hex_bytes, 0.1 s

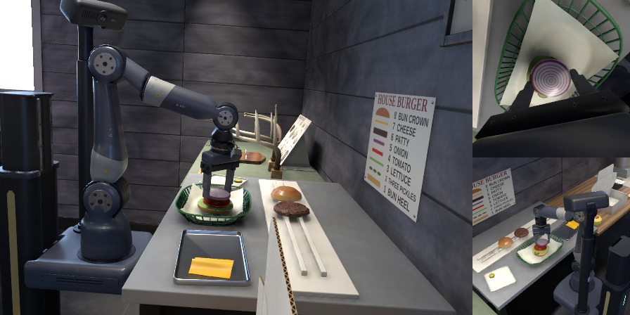R -35 322 1103, -5 100 7, -70 1 -72, 75. Base. Camera 391, 1 19 98, 100 -6 0

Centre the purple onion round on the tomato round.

7F67F48027EF81C71B58F800800800
